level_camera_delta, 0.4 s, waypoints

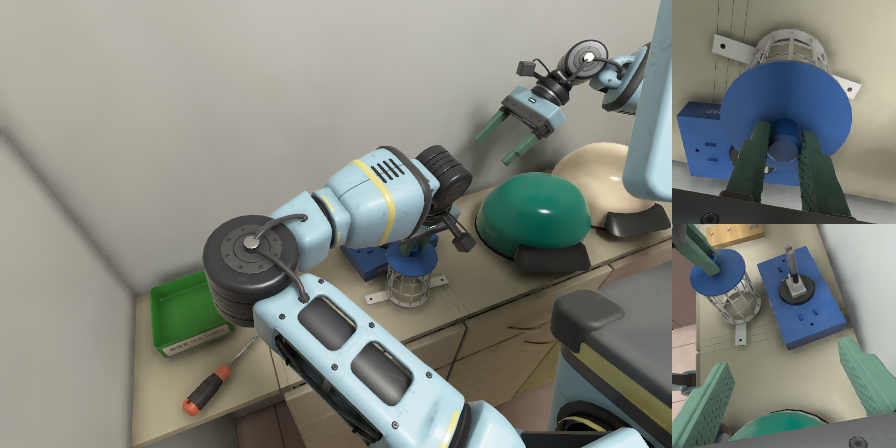R 306 437 646, -68 70 -24, -34 0 94, 80. L 120 540 468, -7 98 19, -93 0 -36, 22. Base. Camera 690, -4 71 71, 100 6 0

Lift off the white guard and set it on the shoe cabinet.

R500500500 L500503500500500500518
